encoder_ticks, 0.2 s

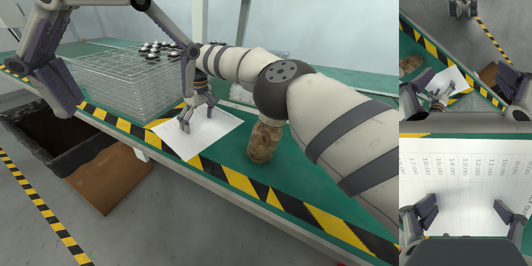R joints 128 1 56 27 -55 -85 -8, 603 -123 6, 0 0 -100, 48 -87 0, 114. L joints 160 14 92 86 -49 -104 78, 343 17 257, 0 0 -100, 0 100 0, 120. Torso joints 336. Camera 166 -20 346, 73 -18 -65, -24 -97 0
3505,2054,2684,2351,1422,1081,1961,114,3871,2207,3098,3022,1491,865,2934,120,336

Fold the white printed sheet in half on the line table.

3502,2054,2683,2350,1421,1084,1960,104,3871,2207,3098,3022,1491,865,2933,120,336
